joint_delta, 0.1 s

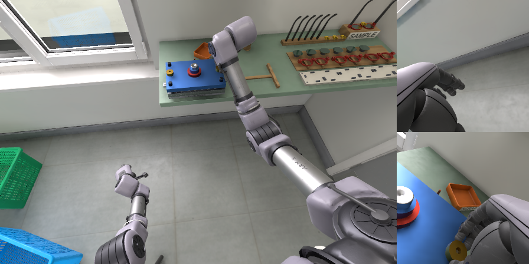R joints 43 24 87 7 -96 20, 616 -476 898, 0 0 -100, 88 -47 0, 22, tips 14 24 124, 22 63 125, 5 60 125, -11 40 64, -27 38 57. L joints 41 -14 3 -64 -15 64, 616 79 478, 0 0 -100, -100 0 0, 96, tips 15 12 123, 26 -105 124, 5 -106 125, -16 -106 122, -40 -102 103. Torso joints 288. Base. Camera 211 -41 1384, 38 -31 -87, -62 -78 0

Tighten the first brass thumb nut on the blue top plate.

R516461470386481595484t504528491i499486495m500485493r500500497l500500498 L503501494491503510500t500500500m500500500 B500500500
